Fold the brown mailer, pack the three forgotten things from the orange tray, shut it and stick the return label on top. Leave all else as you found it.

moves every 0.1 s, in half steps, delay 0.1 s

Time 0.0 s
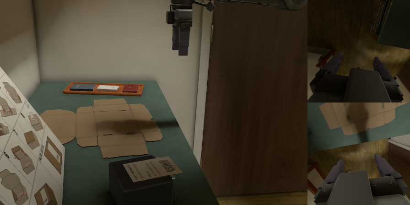C520 R520546498500600500488500599094e609500515 L547552306500600500488500599094e612492368

hold
L497500502
L487498509498500501500
L470492520494502502500
L450488537489502505500
L432484556486504507500
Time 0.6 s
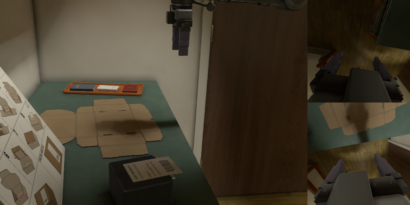C520 R520546498500600500488500599094e609500515 L544552308499600498488502599094e612492369

L417482578485506510500e497504514
L408480599487506513500e497504514
L404478626491508518500e497506521
L406478653493510522500e499506527
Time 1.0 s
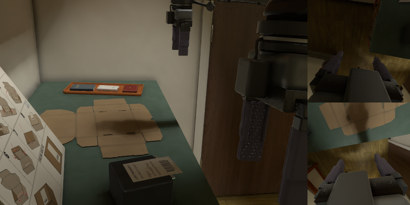C520 R520546498500600500488500599094e609500515 L526548324492599487491512599094e612493372

L416480675497512524500e500506529
L431482690504512524500e500506529
L450482696509512523500e500508529
L470482694511514519500e504508527
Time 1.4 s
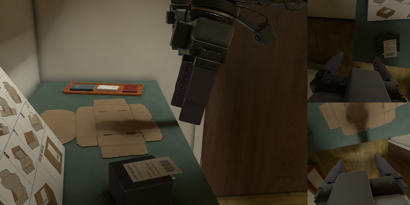C520 R520546498500600500488500599094e609500515 L508543361474595485497514599094e611494378

L489486684513514515500e502506525
L503488660516512513500e503504522
L512490632516510509500e505504518
L513494598512508507500e503504515
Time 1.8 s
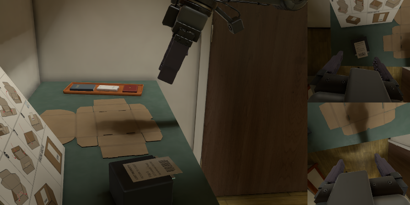C520 R520546498500600500488500599094e609500515 L504540401461592497505506600094e612496382

L510496561507506503500e502502511
L505498525e502500506
L501500504503502501500e501500502
hold
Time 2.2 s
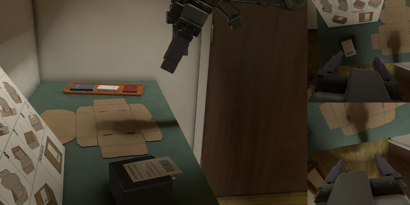C520 R520546498500600500488500599094e609500515 L506538416459591503509501600094e612496384

hold
hold
R494498499501500502500 L500500500
R477496499504500509500
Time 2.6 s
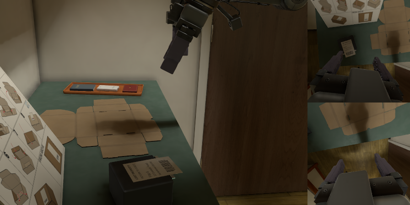C520 R520546498500600500488500599094e609500515 L506539416458591504510500600094e612496384

R452492497506500520500
R430484490507500529500
R415478478506498537500
R414476466500496539500e465490534
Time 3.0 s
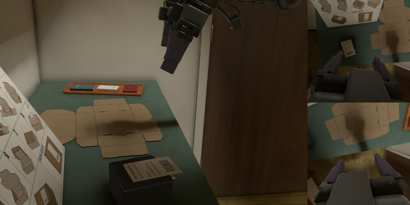C520 R508543496483598505488493599094e605499519 L506539416459591504510500600094e612496384

R426478458491496537500e464486539
R442482454485494532500e465484541
R461488457486492522500e473486531
R479494466487492513500e480490521
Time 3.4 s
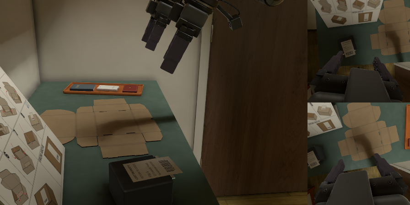C520 R493539487459591499487495599094e596496527 L506539416458591504510500600094e612496384

R491496480492496506500e489494512
Re495498503
hold
R502502499
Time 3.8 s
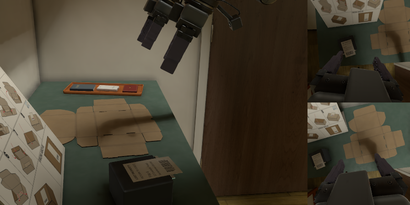C520 R491538483455589494484499599094e593494530 L506539416459591504510500600094e612496384

hold
hold
B502494500
R500500500498500501500 B504483500
B507470500
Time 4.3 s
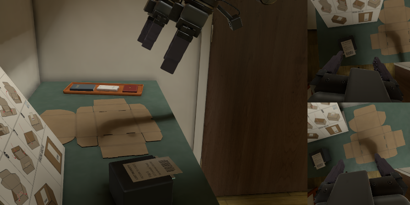C520 R491539483455589493484500599094e593494531 L506539416459591504509500600094e612496385

B509459501
B512451501
B513445501
B514441500
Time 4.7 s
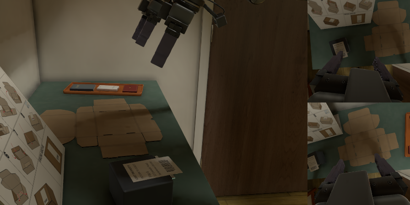C520 R485539500455589493484500599094e587494547 L500539432459591504509500600094e606496401

B514439500
B514440501
B514444501
B512450501
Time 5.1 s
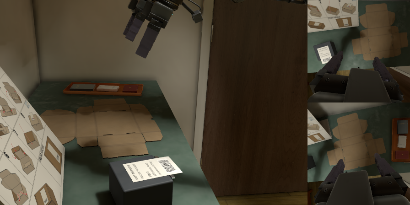C520 R475538526455589493484500599094e577494573 L491539458458591504509500600094e597496427

B510458501
B507469500
B503480500
B500492500
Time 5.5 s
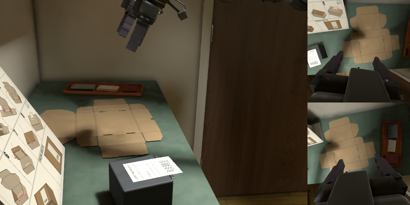C520 R468538544455589493484500599094e570495591 L484539477458591504509500600094e590496445

hold
hold
hold
hold
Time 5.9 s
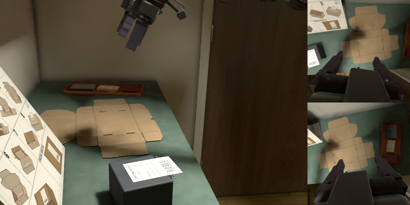C520 R468539545455589492484500599094e570495593 L484539478459591504509500600094e590496447

hold
hold
R500502500 L500502500
R500510500e500510500 L500508500e500510500
R500520500e500520500 L500520500e500520500
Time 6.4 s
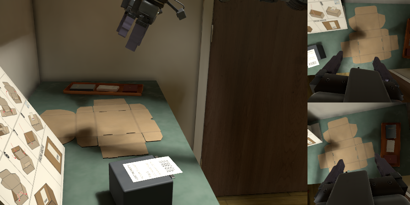C520 R468539546455589493484500599094e570494593 L483539478459591504509500600094e590496447

R500530500e500532500 L500530500e500532500
R500538500e500538500 L500538500e500538500
R500548500e501540502 L500548500e501540497
R500550500e499538503 L500550500e499538496
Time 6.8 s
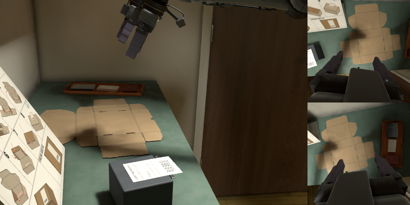C520 R468545546455589493484500599094e570501593 L483545478459591504509500600094e589502447

R500544500e499538503 L500544500e501540497
R500538500e500540500 L500538500e500540500
R501538502e500540500 L500538500e500540500
R500542500e500540500 L500540500e500540500
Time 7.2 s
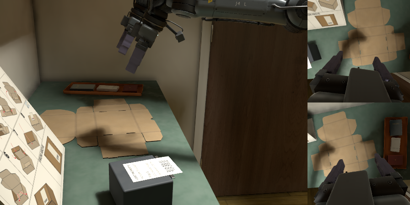C520 R468555545455589492484500599094e570509594 L483556478459591504509500600094e590511446

R500538500e500540500 L500538500e500540500
R500538500e500540500 L500540500e500540500
R500538500e500540500 L500538500e500540500
R500540500e500540500 L500540500e500540500
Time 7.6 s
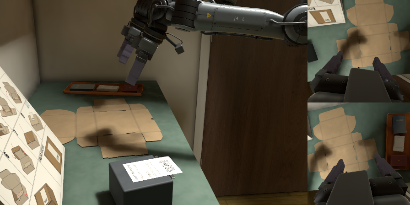C520 R468564545455589492484500599094e570518594 L483564478458591504509500600094e589520446

R500540500e500540500 L500540500e500540500
R500542500e500540500 L500542500e500540500
R500540500e500540500 L500540500e500540500
R500538500e500540500 L500538500e501540502
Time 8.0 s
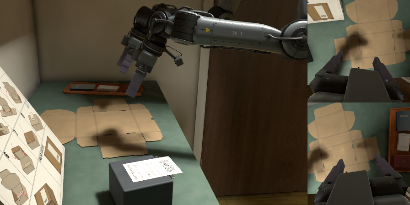C520 R468573545455589492484500599094e570527594 L483573478458591504509500600094e589529446

R500538500e500540500 L500538500e500540500
R500540500e500540500 L500540500e500540500
R500540500e500540500 L500538500e500540500
R500538500e502540499 L500538500e501540502
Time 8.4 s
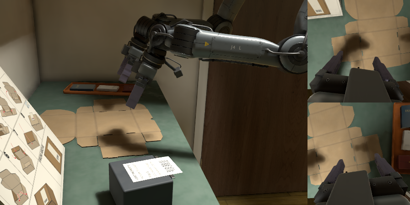C520 R468582545455589492484500599094e570536594 L483582478458591504509500600094e589538446

R498532501e501540497 L500532500e499540503
R500524500e499538496 L500524500e499538506
R500512500e501522497 L498512501e501522504
hold
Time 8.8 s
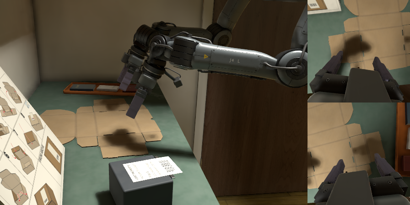C520 R468589546455589493484500599094e570545593 L483589478458591504509500600094e589547447

hold
hold
hold
hold
R499522498500500500462 L500522500500500500462
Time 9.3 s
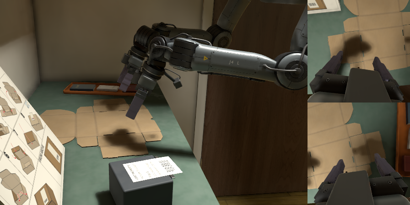C520 R468590546455589493484500599094e570546593 L483590478458591504509500600094e589547447

R498544497500500500460 L499546498500500500460
R497562499500500500460 L498562497500500500460
R497568499 L498566497
R498562501500500500460 L499560498500500500460
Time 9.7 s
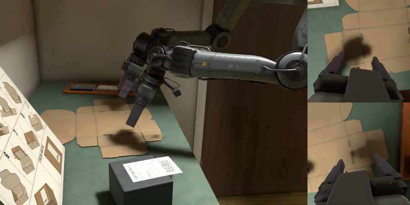C520 R468598545455589493484500599090e569545595 L483598478459591504509500600078e589547444

R500550500500500500460 L502552499500500500460
R500532500499500503460 L500534500501500502460
R500518500499500503460 L501518502501500502465
R503512501500500500468 L503510501
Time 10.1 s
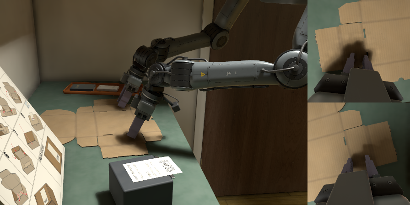C520 R467609545454589493484500599032e568544595 L483609477459591504509500600021e588546442

R504510499 L504512499
R507512500 L507514500
R508516502 L507516500499500498500
R516516506501500497500 L511518502
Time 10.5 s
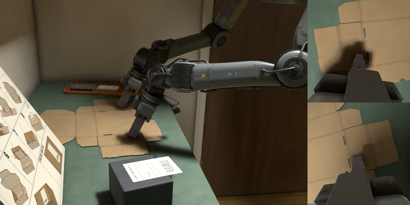C520 R467610545454588493484500599000e568544596 L483610478458590504509499600000e589546442

R526516509501502494500 L514518507499502498500
R539518515502502492500 L522518511499504496500
R548520518503502491500 L533520514500504493500
R558520518502502489500 L543522514500502493500
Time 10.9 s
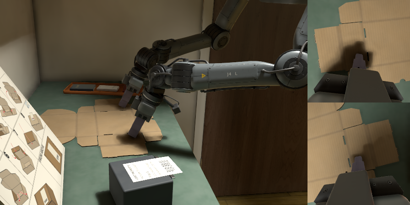C520 R469610546455589493485501599000e570545597 L483610478458591504510500600000e589546442

R563522515504500488500 L551522511499500491500
R568522512504498488500 L556522508
R569522506502498489500 L558522504500500493500
R573522501 L560522500500498493500
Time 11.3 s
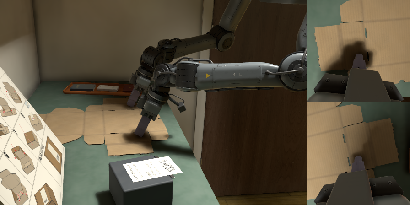C520 R478610549459591494485500599000e577547599 L489610480460592504510501599000e593548442

R573522497503498493500 L563522496
R573522494501496494500 L566522494499498496500
R574522491501494494500e531502520 L565522489499496496500
R570522489501494494500e527500518 L564522488501496494500
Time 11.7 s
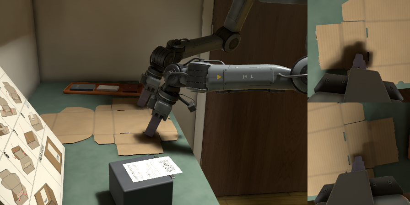C520 R489610548460592494484500599000e585548602 L498610479461592503509500600000e601549439

R568522486501494494500e526500514 L562522484500496493500
R567522481499494496500e525500512 L561522480498494494500
R561520480499494496500e520500511 L559522480498494494500
R555520477500492493500e515502504 L550522478498494494500
